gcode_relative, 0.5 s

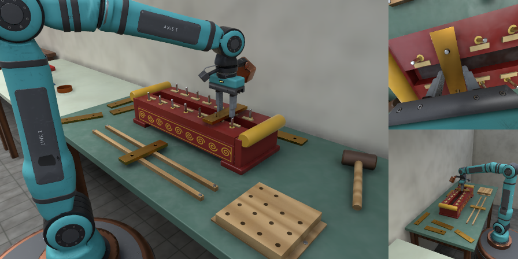R 579 -156 894, 0 0 -100, -6 100 0, 43. Camera -94 -809 1280, 57 70 -43, 76 -65 -3

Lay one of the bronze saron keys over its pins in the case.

G91 G1 X-0.2 Y0.4 Z-3.5 A0.0 B0.0 C0.0 S52.8
